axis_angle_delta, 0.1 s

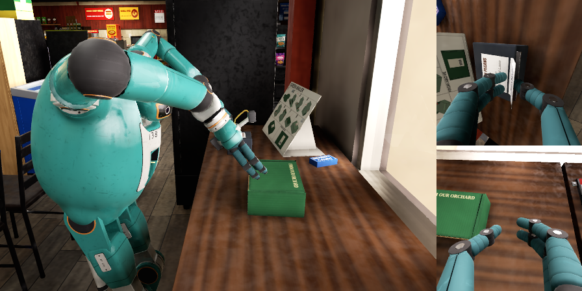R 459 -221 196, 62 7 -78, 13 -99 2, 24, tips 0 -21 145, 12 20 146, -12 20 147. L 340 462 103, 48 3 -88, -88 -5 -48, 11, tips 0 14 145, 12 -12 147, -12 -15 146. Base. Camera 428 -1026 527, -8 94 -32, 100 8 -1

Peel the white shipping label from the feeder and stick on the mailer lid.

right position: 0.0 0.0 0.0; gripper: 2.4; thumb: 0.0 0.0 0.0; index: 0.0 0.0 0.0; middle: 0.0 0.0 0.0
left position: -0.1 0.0 0.2; gripper: 0.3; thumb: 0.0 -0.4 0.0; index: 0.0 0.5 0.0; middle: 0.0 0.4 0.0
base: 0.0 0.0 0.0
